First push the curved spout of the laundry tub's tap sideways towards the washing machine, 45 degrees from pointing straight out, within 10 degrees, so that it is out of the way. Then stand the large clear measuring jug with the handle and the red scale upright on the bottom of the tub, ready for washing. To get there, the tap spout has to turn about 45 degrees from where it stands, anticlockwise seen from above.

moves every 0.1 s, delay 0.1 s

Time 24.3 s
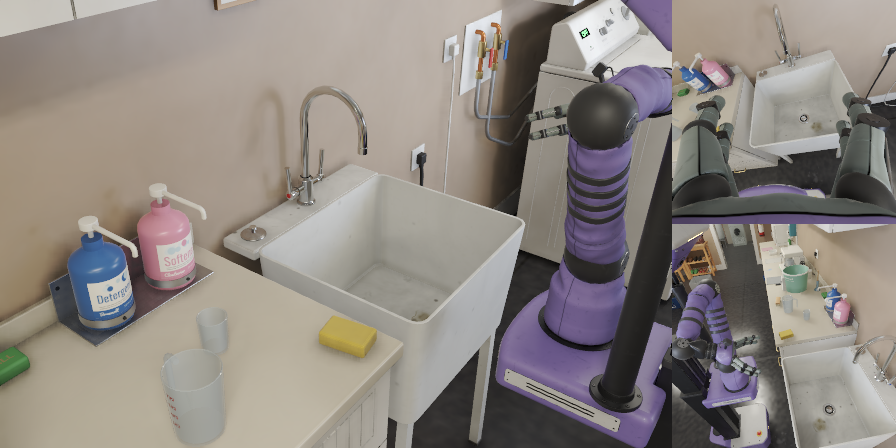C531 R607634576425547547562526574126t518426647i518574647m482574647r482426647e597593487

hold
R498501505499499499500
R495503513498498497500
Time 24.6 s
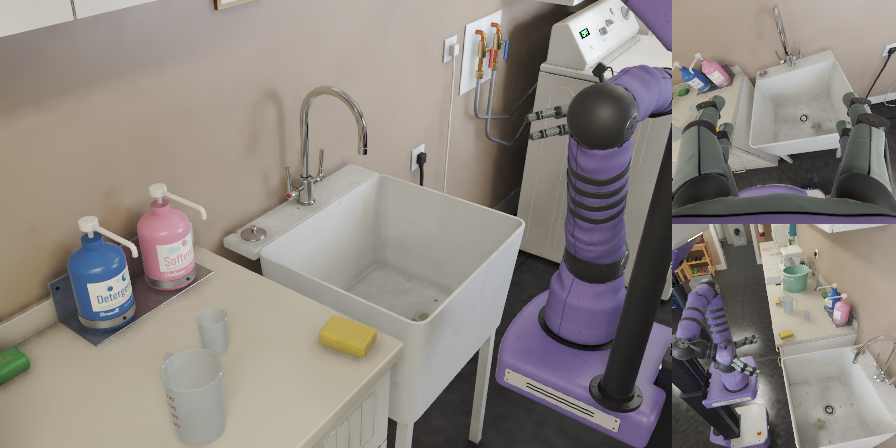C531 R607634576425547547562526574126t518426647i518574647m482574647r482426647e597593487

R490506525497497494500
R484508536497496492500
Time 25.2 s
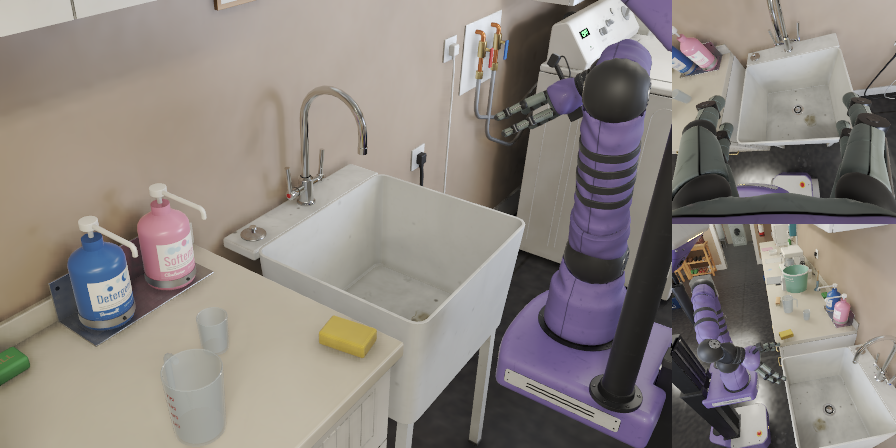C531 R594640597431563535558521578126t518426647i518574647m482574647r482426647e605588498

R458509529500497492500e508495517
R455509524500498494500e506497515
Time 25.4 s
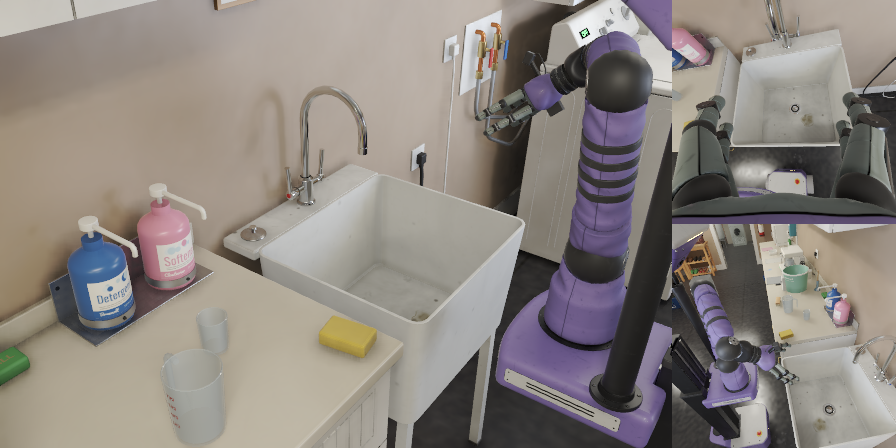C531 R583643606435569532557517580126t518426647i518574647m482574647r482426647e608586505

R452508518501500495500
R449507513502501496500
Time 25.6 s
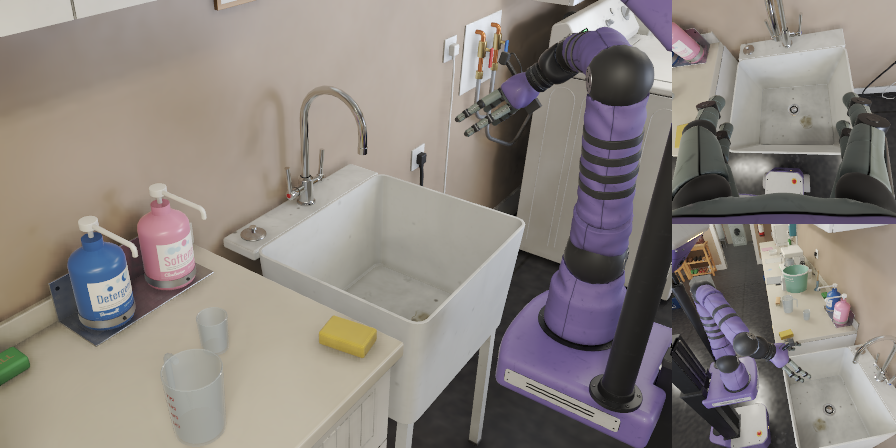C531 R573645610437571532557515581126t518426647i518574647m482574647r482426647e609585508

R448506507502501497500
R448506503503501498500
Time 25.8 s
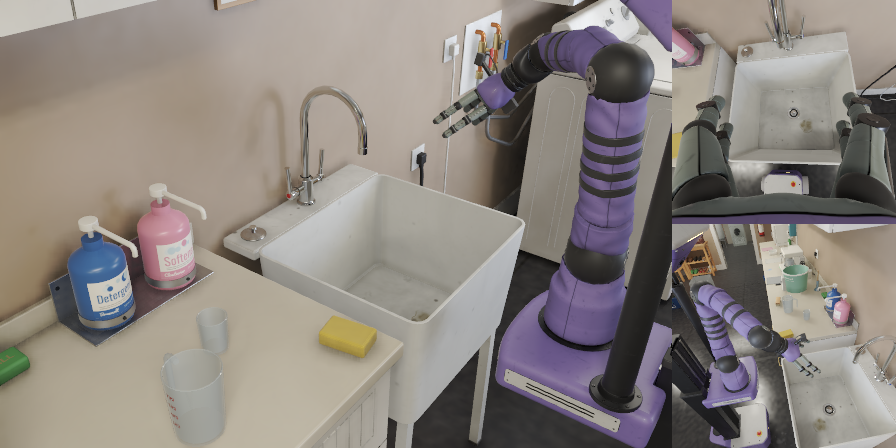C531 R564646612439572532558513581126t518426647i518574647m482574647r482426647e610585509

R448505500504502499500
R448505499503503499500
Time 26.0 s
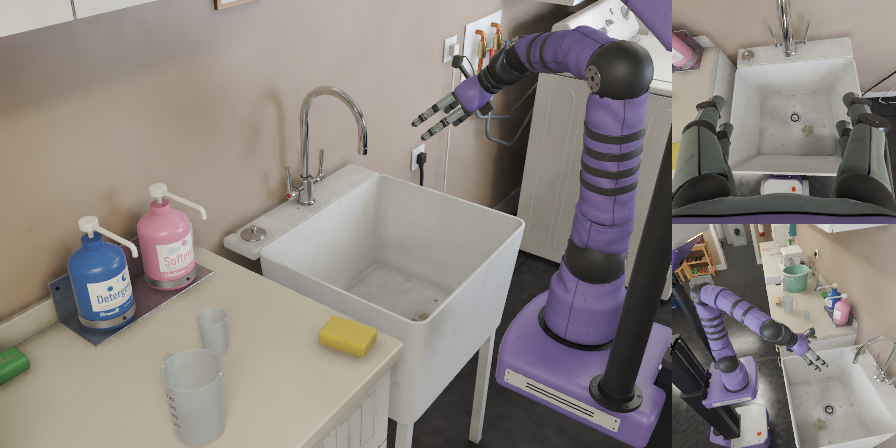C531 R553648612440573534559510580126t518426647i518574647m482574647r482426647e610585511

R449506499503502499500e500498515
R451505500503502499500e502498521
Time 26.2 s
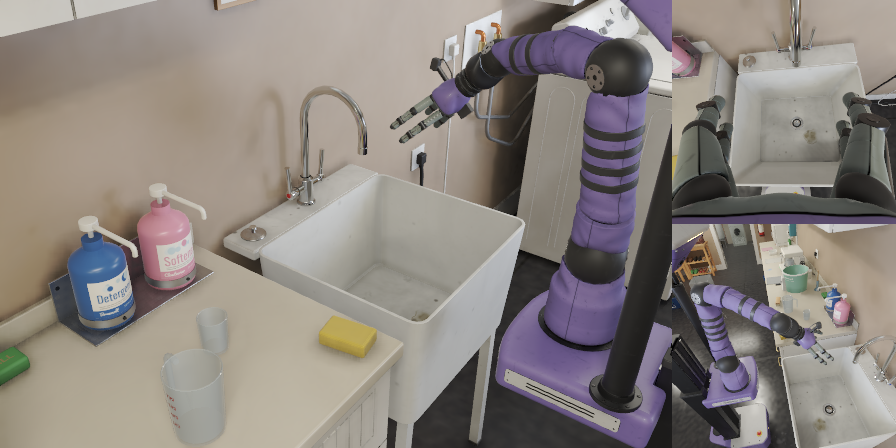C531 R541649612442573537560508579126t518426647i518574647m482574647r482426647e611584514

R458505499502502499500
R471502500502501500500
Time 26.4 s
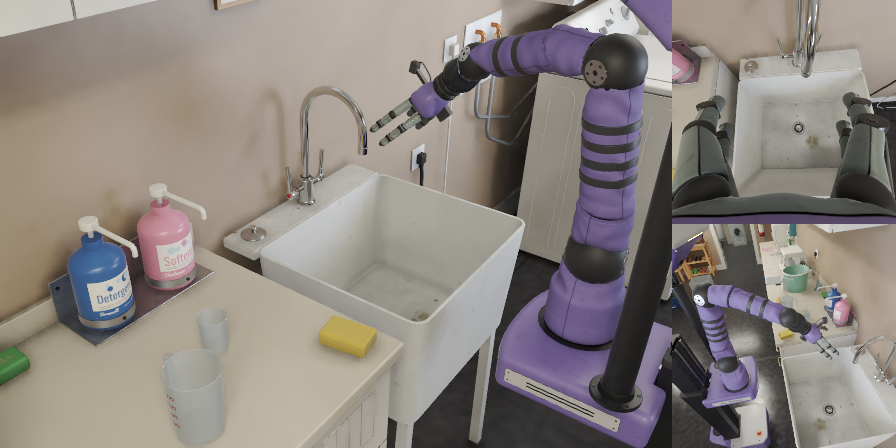C531 R531650612443572539561506579126t518426647i518574647m482574647r482426647e611584519

R480499500502501500500
R482500500
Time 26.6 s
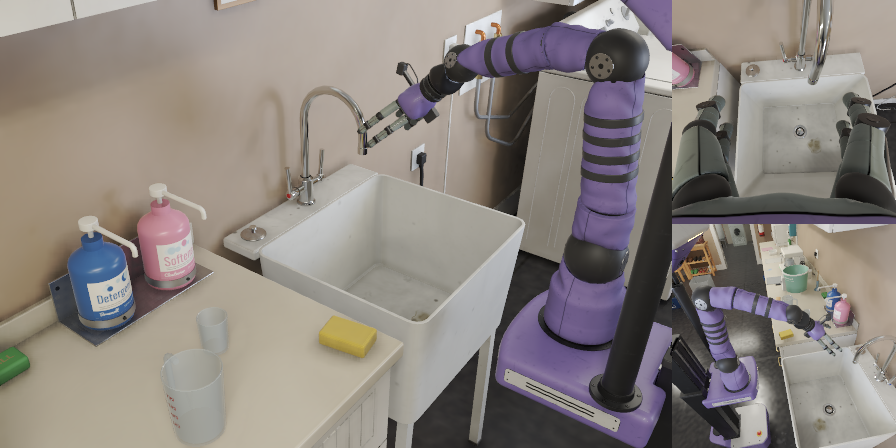C531 R526650612444572540562505578126t518426647i518574647m482574647r482426647e614584525

R480501501501501501500
R480503500
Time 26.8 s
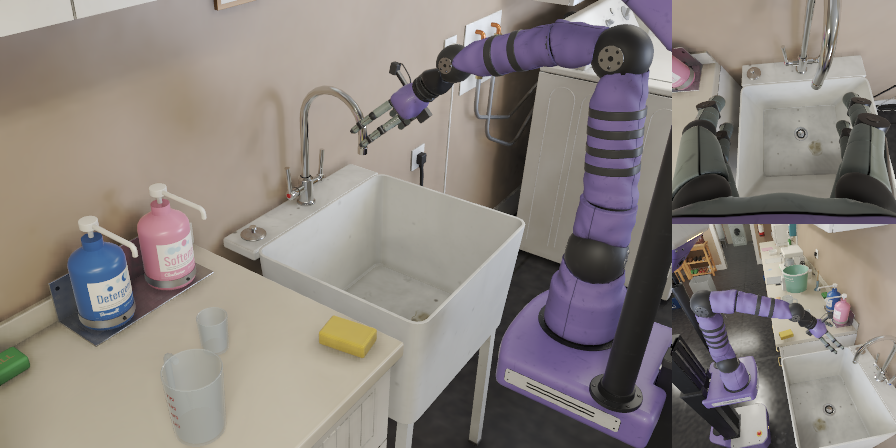C531 R521650612444572541562504578126t518426647i518574647m482574647r482426647e618584533

R476502501502501500500
R468504506502501499500e487509532
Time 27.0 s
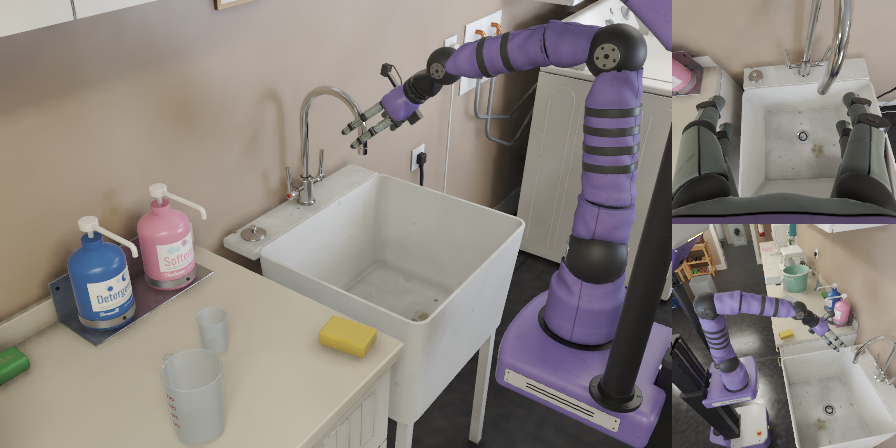C531 R517651612444571542563504578126t518426647i518574647m482574647r482426647e618585538

R460506509502501499500e480512539
R456507516e470515536
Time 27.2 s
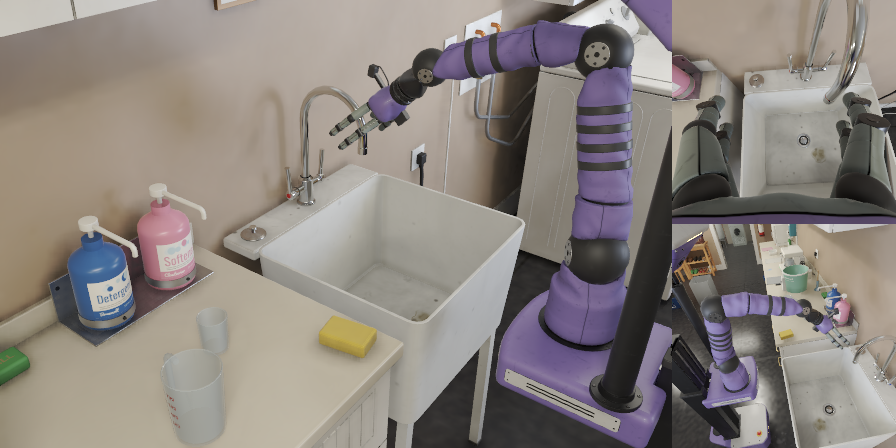C531 R509652613445571543563502577126t518426647i518574647m482574647r482426647e615587544

R456508520502501500500e465518533
R460509524
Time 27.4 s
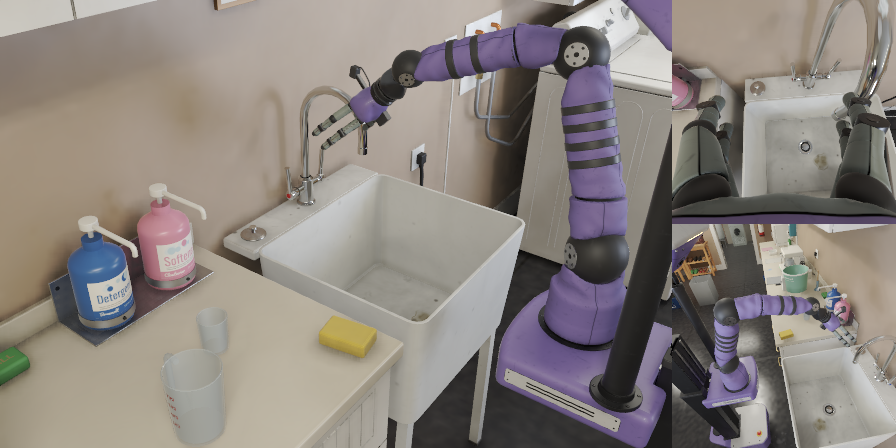C531 R499654617446571544564501577126t518426647i518574647m482574647r482426647e609590553

R467508526
R477506520501500500500
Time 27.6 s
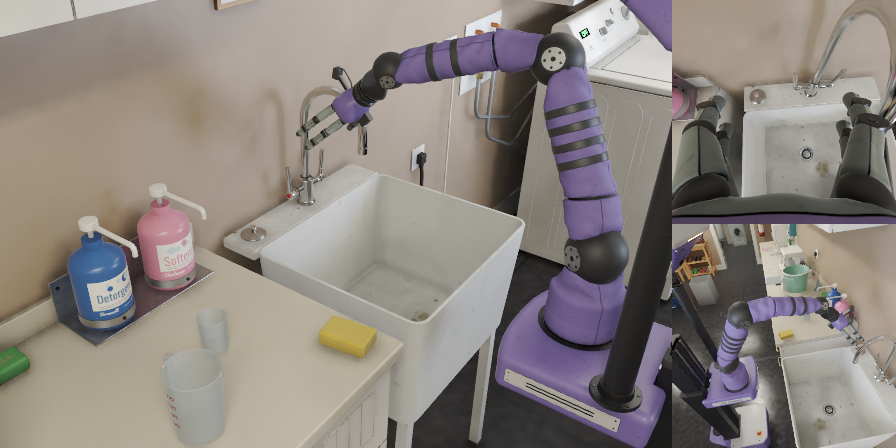C531 R490656623446571545564500576126t518426647i518574647m482574647r482426647e601595560

R486503513
R495500506
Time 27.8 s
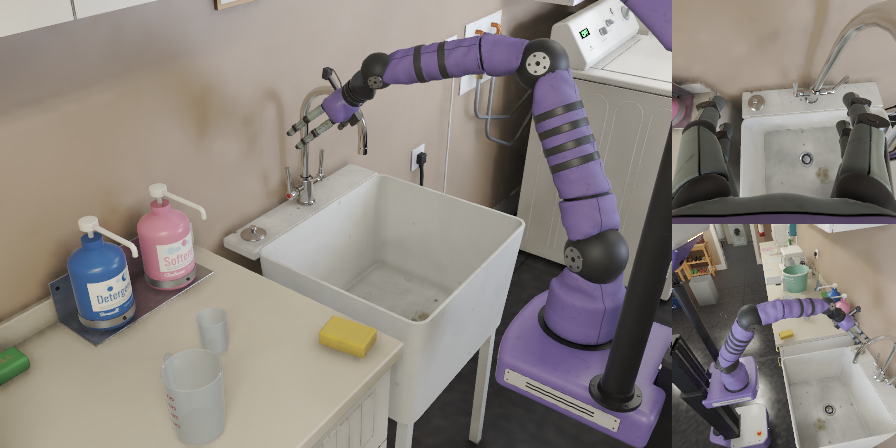C531 R485658627446571545564500576126t518426647i518574647m482574647r482426647e594600566

hold
hold
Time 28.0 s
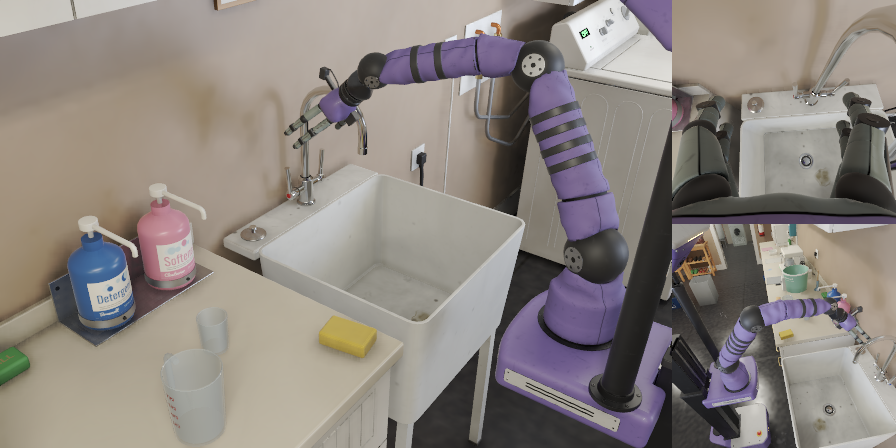C531 R485658628446571545564500577126t518426647i518574647m482574647r482426647e594600566

R500499499
hold
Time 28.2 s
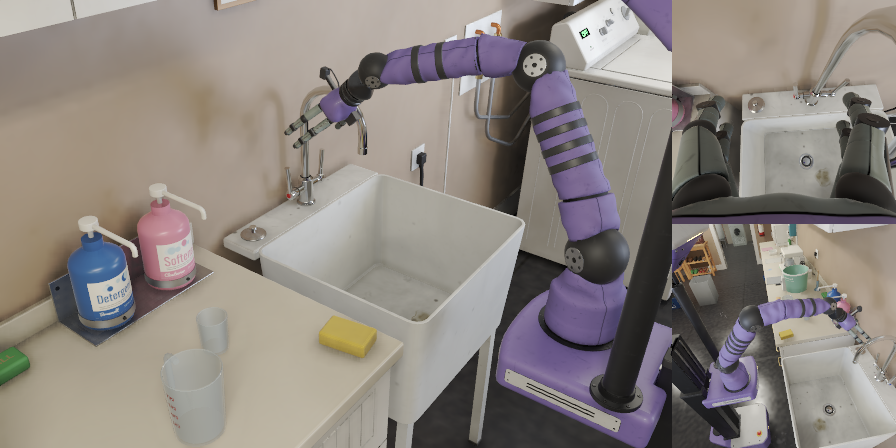C531 R485657627446571546564500577126t518426647i518574647m482574647r482426647e594600566

R501500502
R506500508
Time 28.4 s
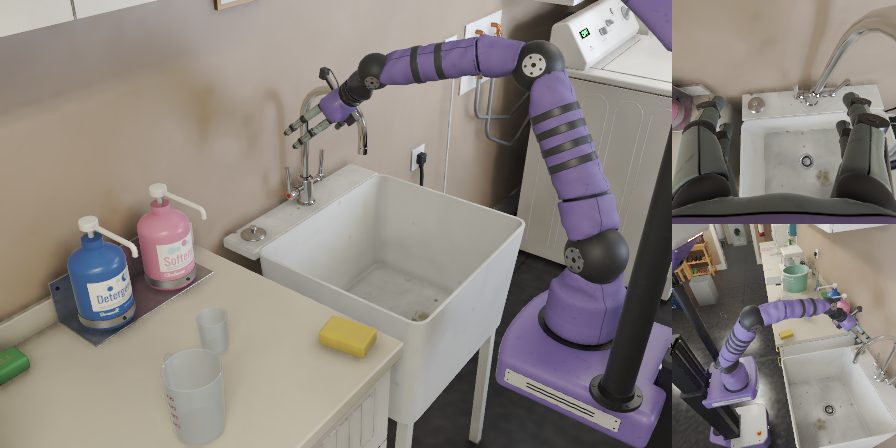C531 R485658628446571546564500577126t518426647i518574647m482574647r482426647e594600566

R509501514
R512501518500499500500
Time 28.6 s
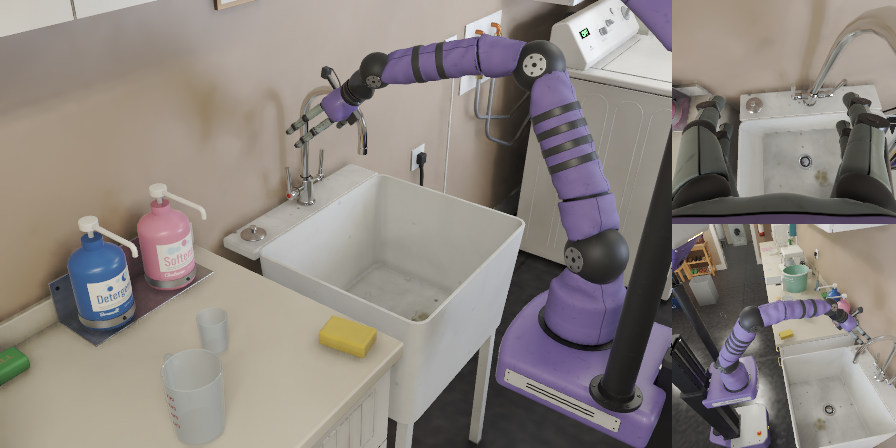C531 R487658631446571546564500576126t518426647i518574647m482574647r482426647e595601568

R514501520500497500500
R516501520500495500500e518507518
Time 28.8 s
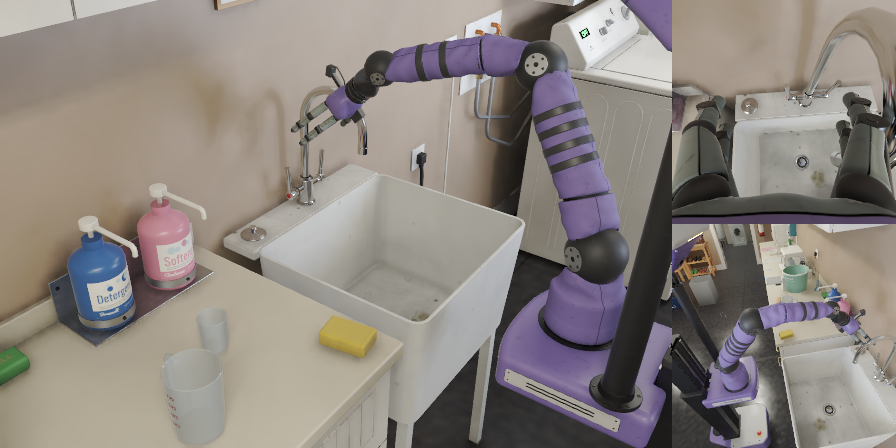C531 R489658634446571545564499577126t518426647i518574647m482574647r482426647e596601569

R517500520500493500500
R516500520500491500500
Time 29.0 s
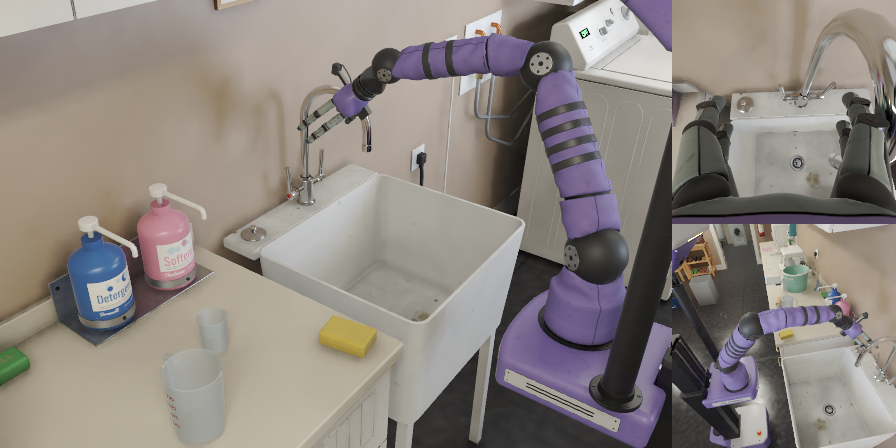C531 R493658640443571542559499581126t518426647i518573647m482574647r482426647e602603575

R513500520500491500500
R512500521499491500500
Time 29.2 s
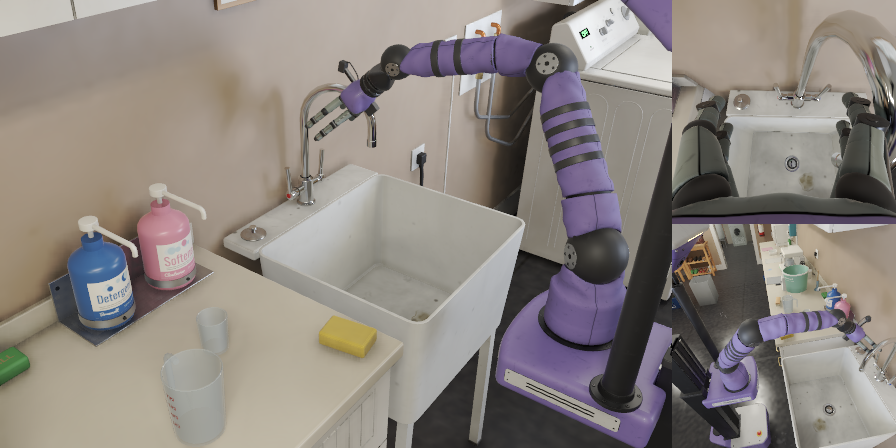C531 R496658643441571539554499584126t518426647i518573647m482574647r482426647e604605577

R510499522499491500500i500502499
R508499523500491501500
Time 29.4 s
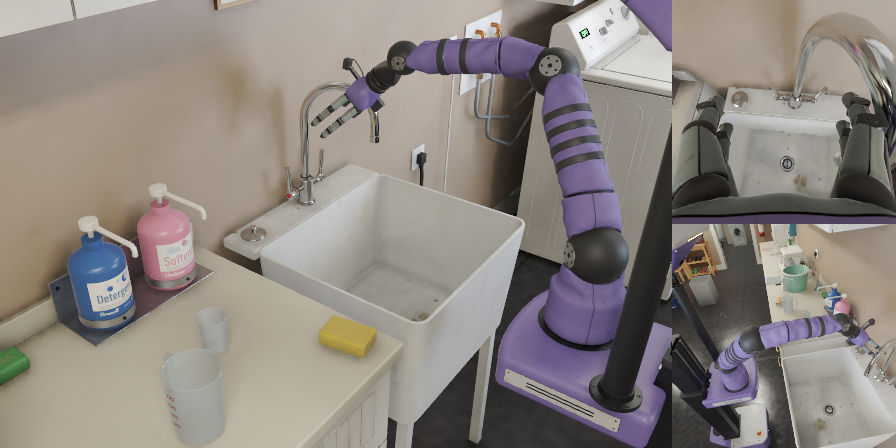C531 R498658649438571533547500588126t518426647i518573647m482574647r482426647e608610585

R506500522500492501500
R504500518500493500500
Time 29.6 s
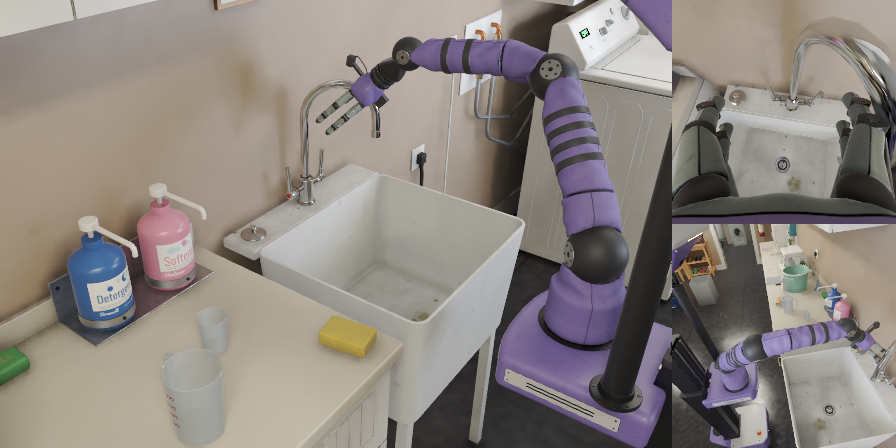C531 R499658652436571530543500590126t518426647i518573647m482574647r482426647e609613587

R502500513500495500500i500502499
R501499506500497500500
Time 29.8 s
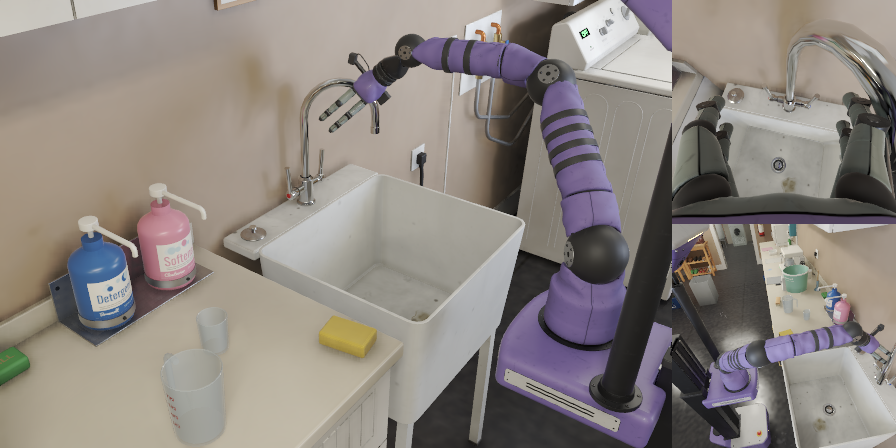C531 R500658656435571527538500592126t518426647i518574647m482574647r482426647e609617591

hold
hold
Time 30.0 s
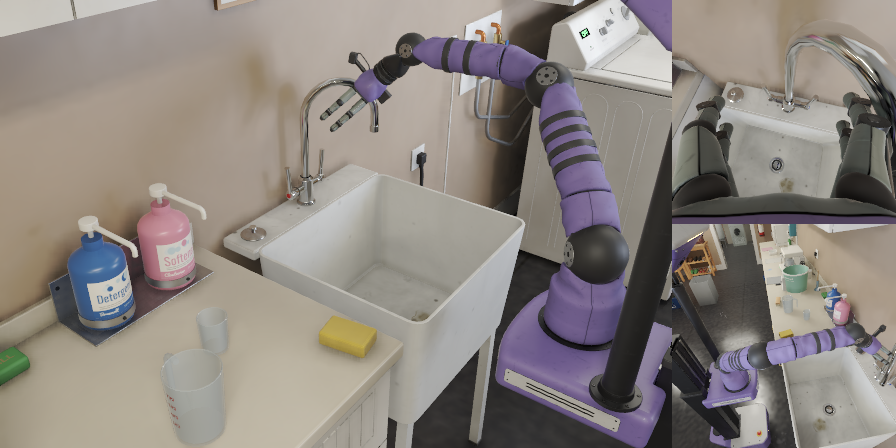C531 R500658657434571526536500593126t518426647i518574646m482574647r482426647e609619593

hold
hold
R499501490
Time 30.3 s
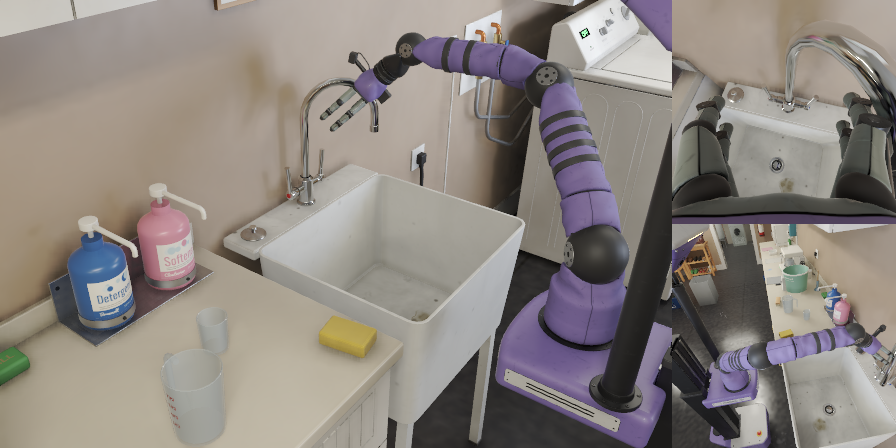C531 R500658657434571526537500593126t518426647i518574646m482574647r482426647e609619593

R496502479500499500500
R493502465500497500500i500500501e508487490
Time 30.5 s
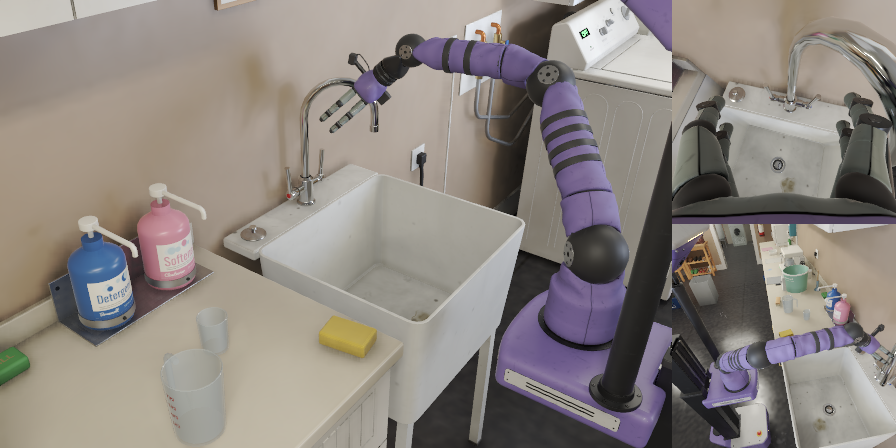C531 R499659652434571525536500593126t518426647i518575646m482574647r482426647e610616591

R491504455500496500500i500499501e508483486
R490504449500496500500e506480482
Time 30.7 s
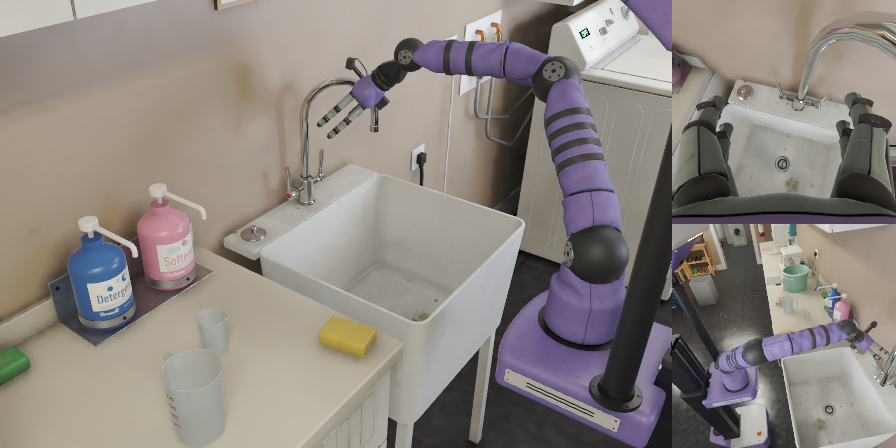C531 R498659645433571524534500594126t518426647i518576646m482574647r482426647e611615590

R489504446500496500500e503480480
R489505446500496500500e501481479
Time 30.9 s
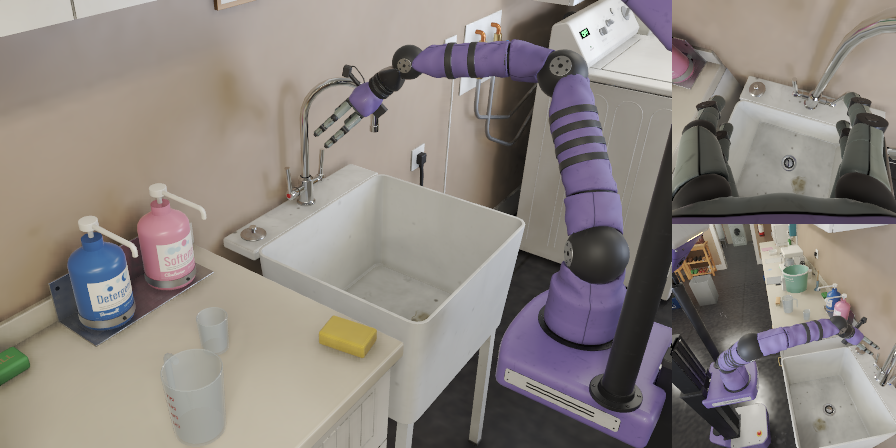C531 R495660633433570522531500595126t518426647i518575647m482574647r482426647e613610586

R490505446500496500500
R490504446500496500500
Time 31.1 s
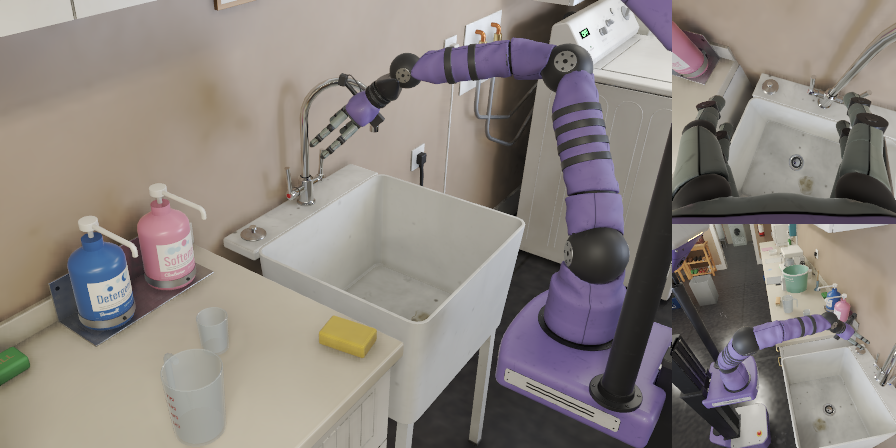C531 R493661621432570520529500596126t518426647i518574647m482574647r482426647e613606581

R490504447500496500500
R489505447499495500500
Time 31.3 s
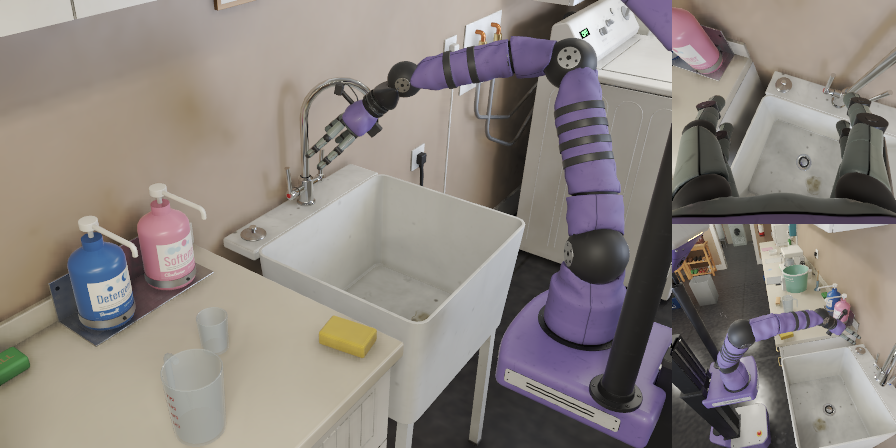C531 R491662609431570519526499597126t518426647i518574647m482574647r482426647e612602575

R489505446499495500500e492489480
R489505446500496500500e491489478
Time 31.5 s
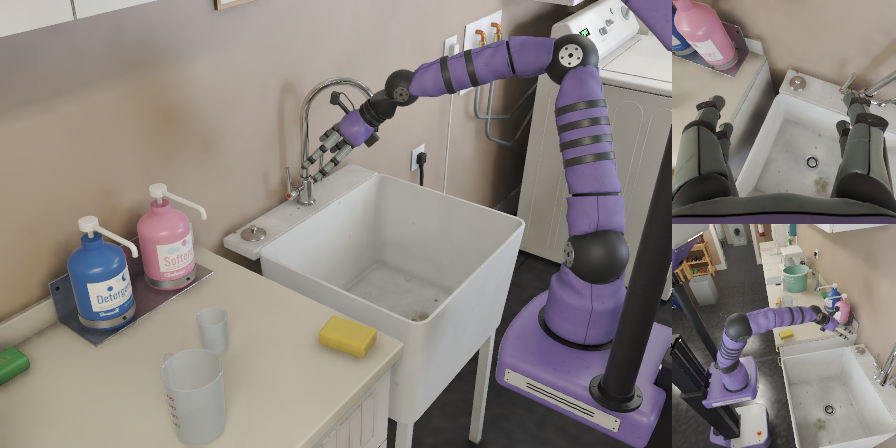C531 R489664598431570516522500597126t518426647i518574647m482574647r482426647e610598570

R489504446500496500500e490488475
R489504447500496500500e488489475
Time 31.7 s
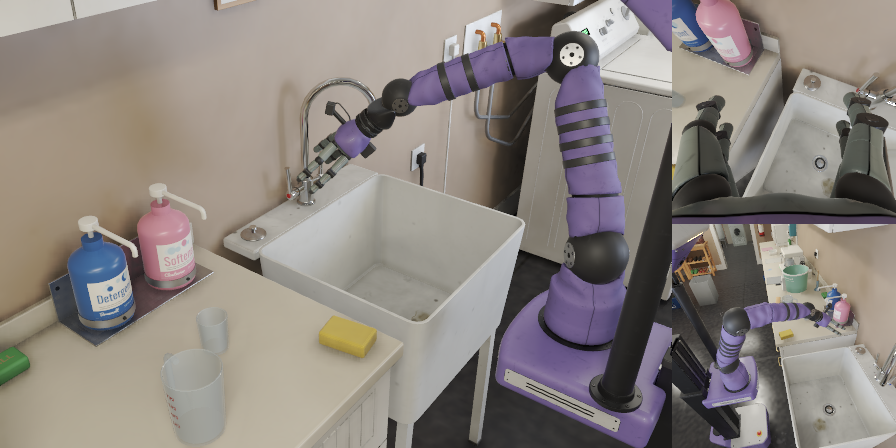C531 R486665585430570514520500598126t518426647i518574647m482574647r482426647e608596564

R490505447500496500500e488491474
R490505447500496500500e488492474
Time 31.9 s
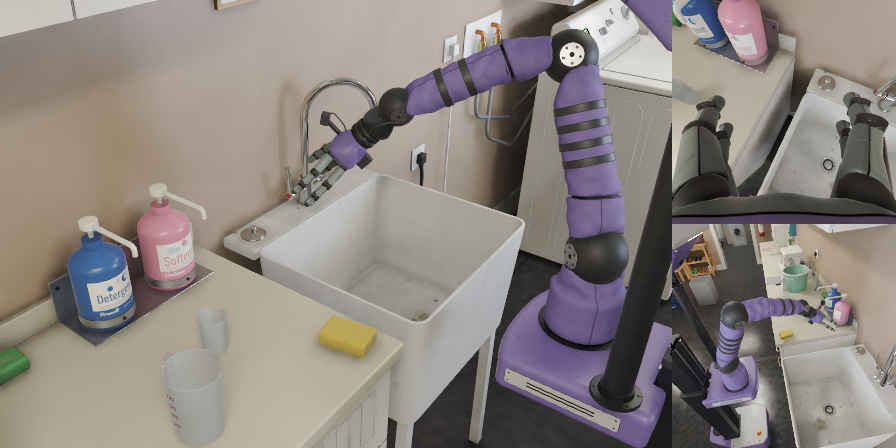C531 R483666571430570511516500599126t518426647i518574647m482574647r482426647e605592555

R489504447500496500500e487493475
R489504446500495500500e486494475
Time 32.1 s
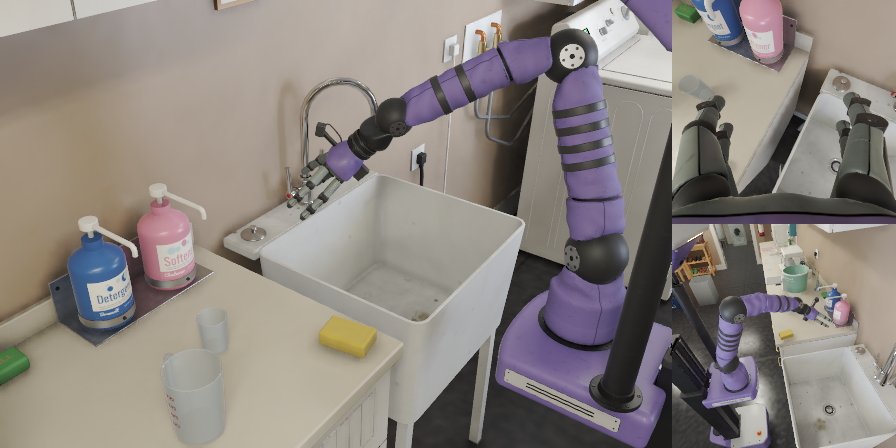C531 R481667559429570509513500599126t518426647i518574647m482574647r482426647e602590550

R489504446499495500500
R490505447499496500500
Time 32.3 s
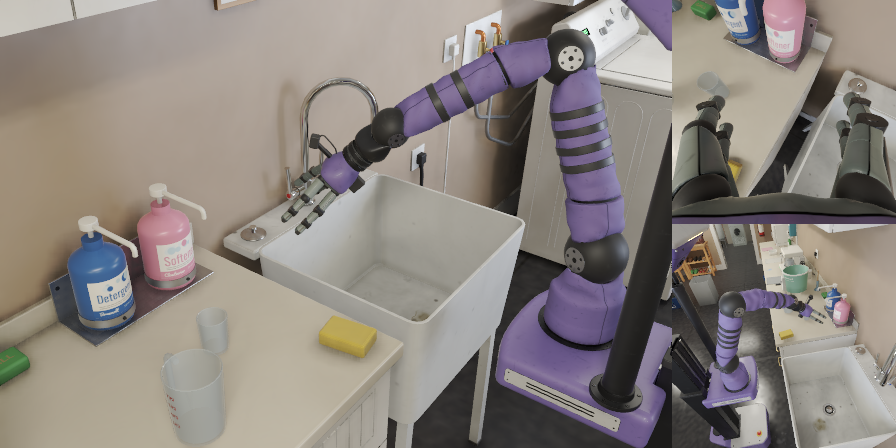C531 R478668546429570506509500600126t518426647i518574647m482574647r482426647e599589544

R490505447500496500500
R489504446500496500500
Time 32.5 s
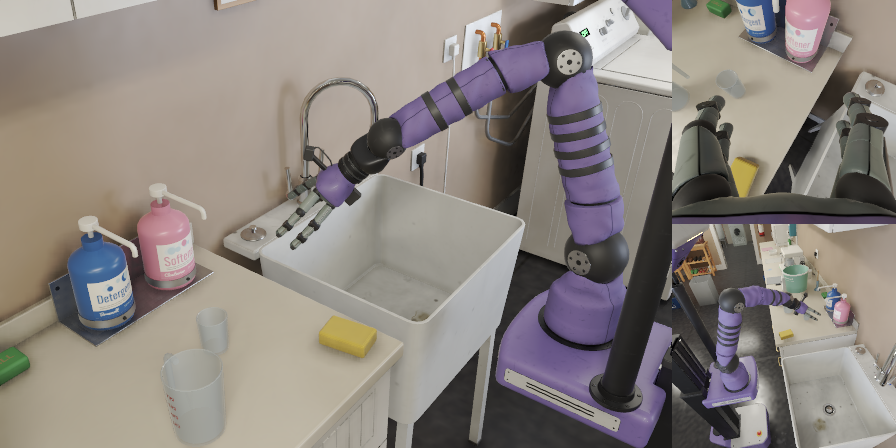C531 R477669538429570505507500600126t518426647i518574647m482574647r482426647e597589541

R489504447500496500500
R489505447500496500500e483504485
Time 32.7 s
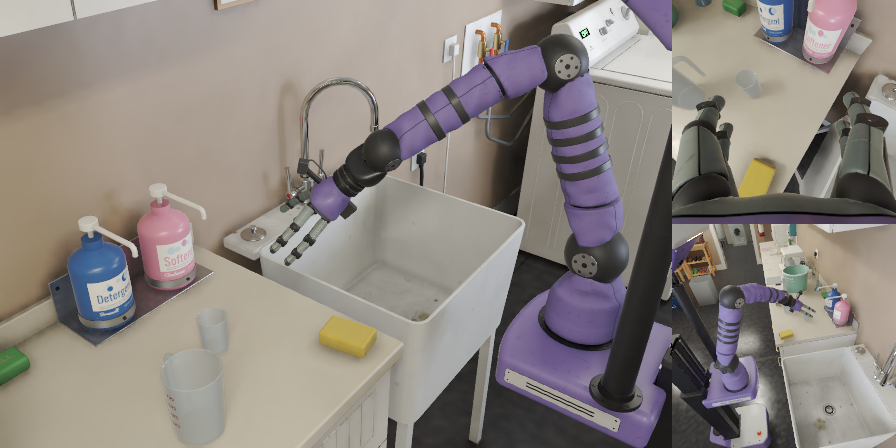C531 R474670526429570503504500600126t518426647i518574647m482574647r482426647e594589536

R490504446500496500500e482505486
R490504447500496500500e481506485
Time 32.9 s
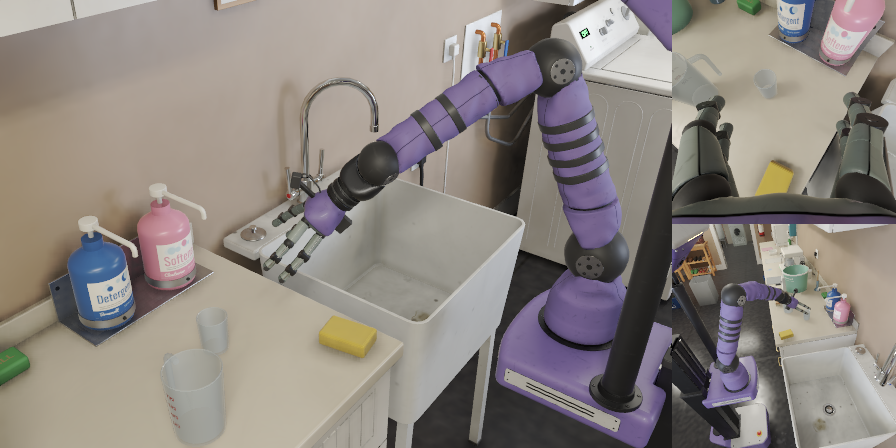C531 R471671511429570500500500600126t518426647i518574647m482574647r482426647e588590531

R489505446500496500500e480507485
R489505446500496501500e478509485
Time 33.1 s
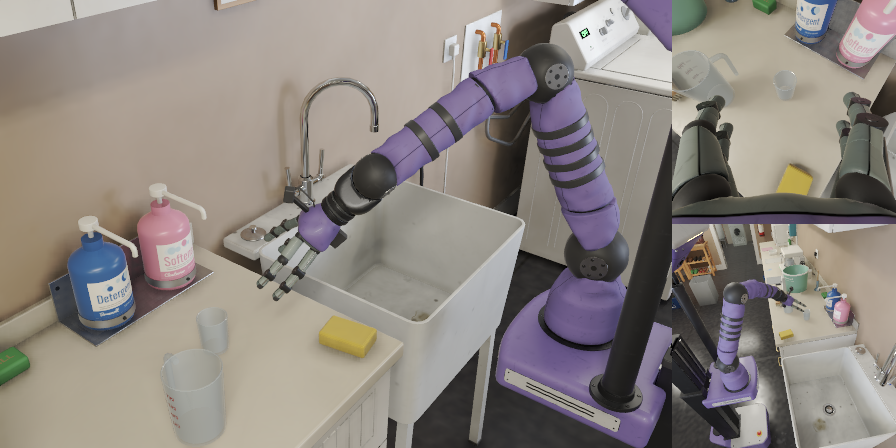C531 R470672502429570498498500600126t518426647i518574647m482574647r482426647e586591529

R489504447500496501500e478510484
R490504447500496500500
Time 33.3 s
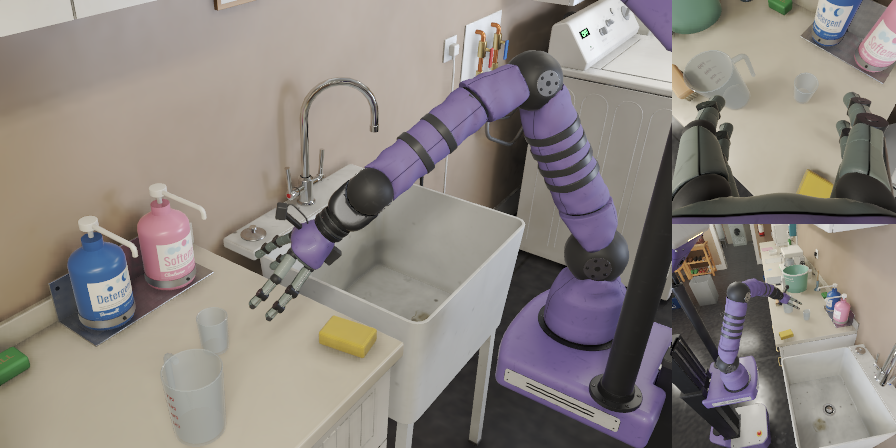C531 R467673490429570496495500600126t518426647i518574647m482574647r482426647e581593526

R490505447500496500500
R490504449500496500500
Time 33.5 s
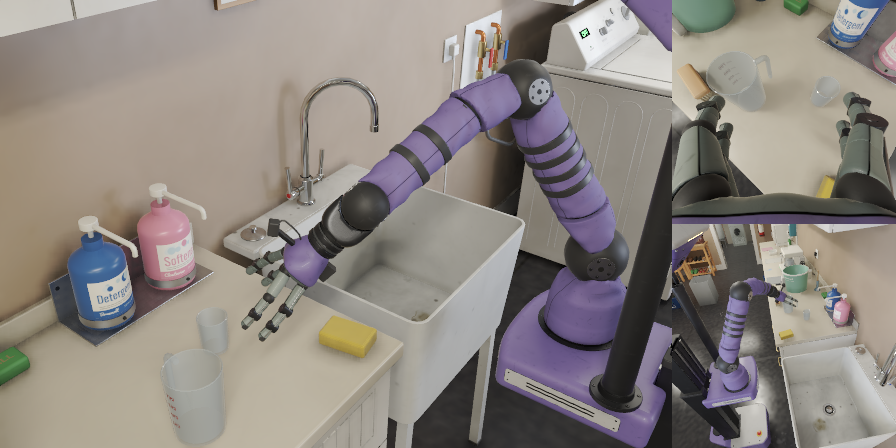C531 R465675478429570494492500600126t518426647i518574647m482574647r482426647e576596522

R491504453499496501500
R493503465499497501500
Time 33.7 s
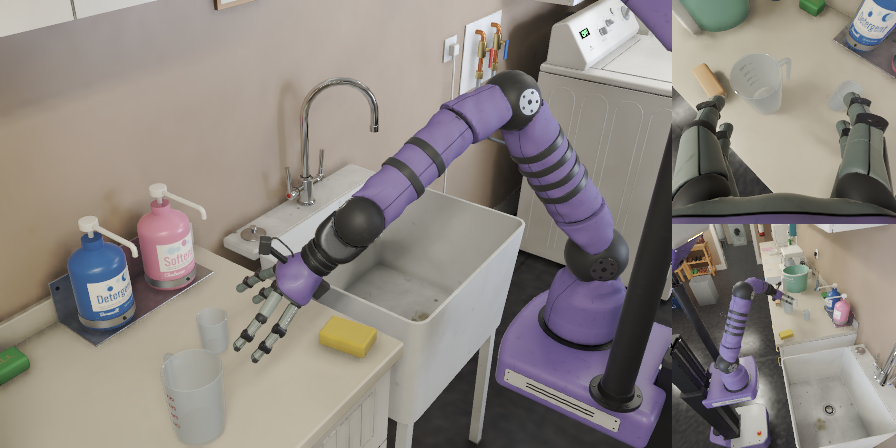C531 R462676464429570492488500599126t518426647i518574647m482574647r482426647e569600516

R496502478500498500500
R498500490
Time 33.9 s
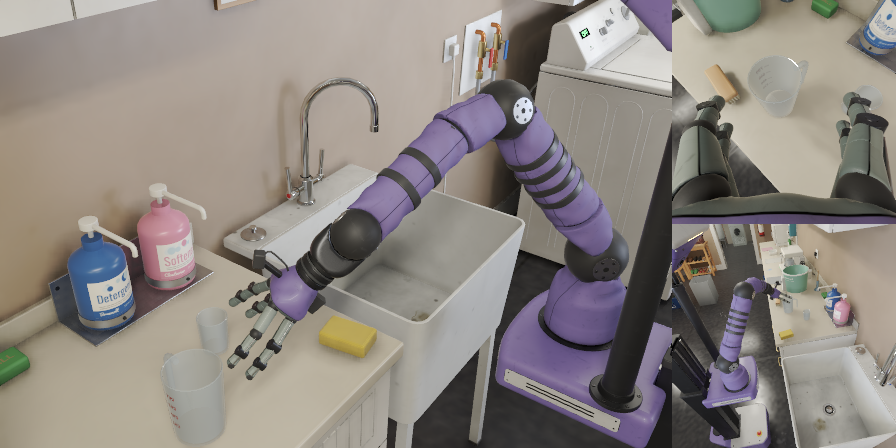C531 R461676460429570491487500599126t518426647i518574647m482574647r482426647e567601514

hold
hold
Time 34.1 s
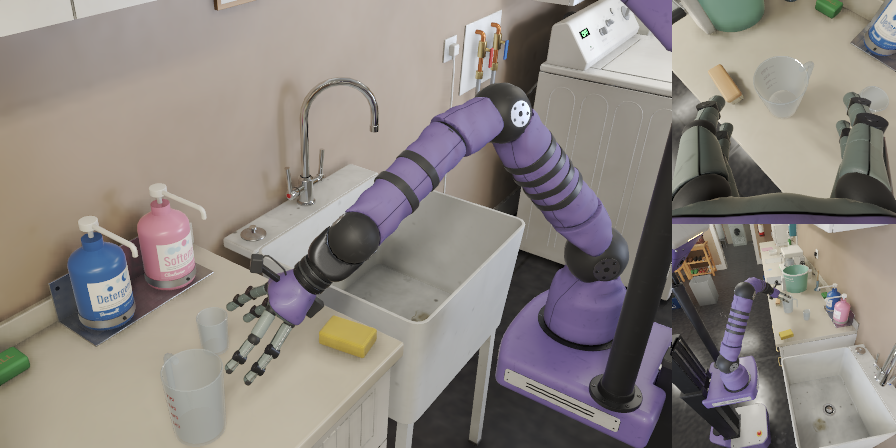C531 R461676458429570490487500599126t518426647i518574647m482574647r482426647e566602513

hold
hold
R494506498
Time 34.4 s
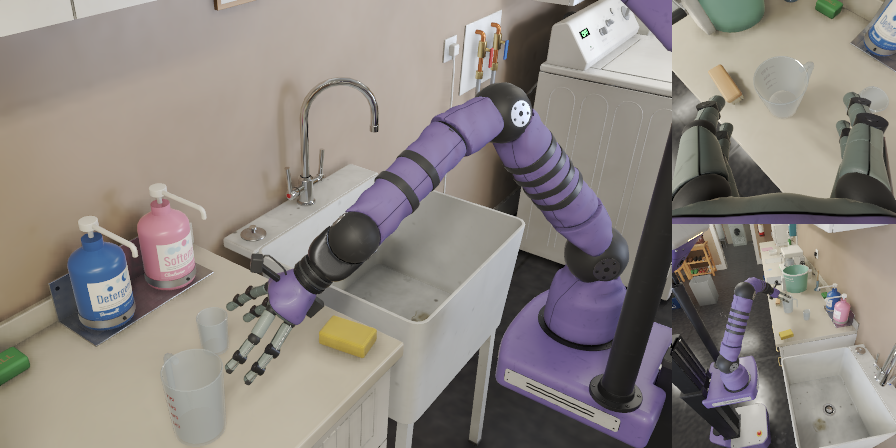C531 R461676458429570490487500599126t518426647i518574647m482574647r482426647e566602513

R486512496
R480519495500499500500
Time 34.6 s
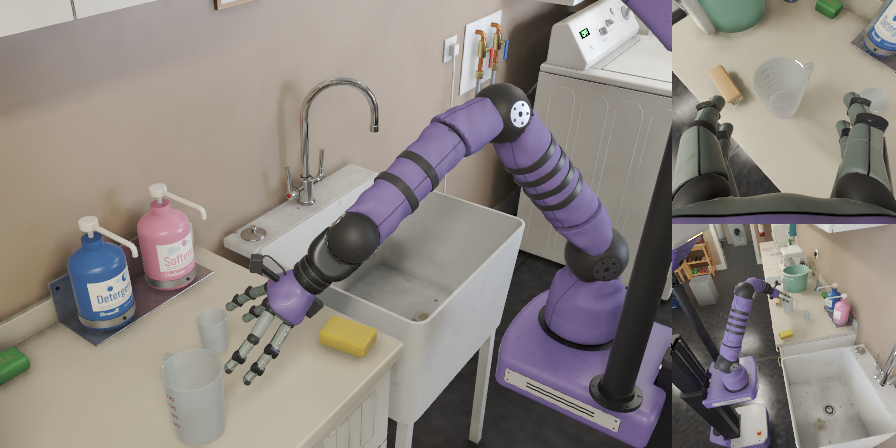C531 R460677458429570490487500599126t518426647i518574647m482574647r482426647e565603513

R478521495e478520497
R478521496e478521496
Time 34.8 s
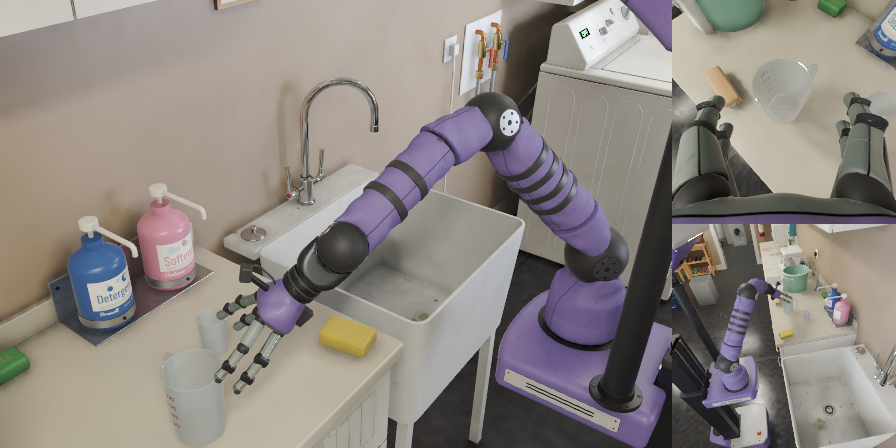C531 R455683457429570490486500599126t518426647i518574647m482574647r482426647e558609511

R479520497e481520495
R482518496e484519494
